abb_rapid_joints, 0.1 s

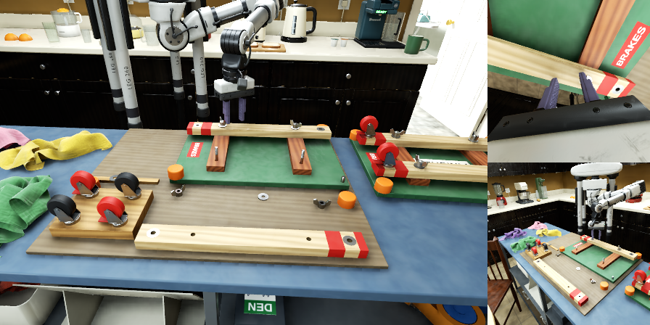R joints -74 108 93 134 79 76 -53, 578 44 896, -1 1 -100, -8 -100 -1, 39. Torso joints 618. Base. Camera 1288 -400 1263, -70 48 -54, 55 83 2
MoveAbsJ [-74.3,107.6,93.5,134.4,79.3,76.1,-53.4], vmax, fine, tool0;
g_MoveTo 39.4;
Set_torso [617.7];
Set_base [0.0,0.0,0.0];

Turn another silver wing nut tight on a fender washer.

MoveAbsJ [-72.7,107.7,93.2,135.8,79.6,75.5,-60.9], vmax, fine, tool0;
g_MoveTo 39.8;
Set_torso [616.6];
Set_base [-0.1,-0.1,0.0];
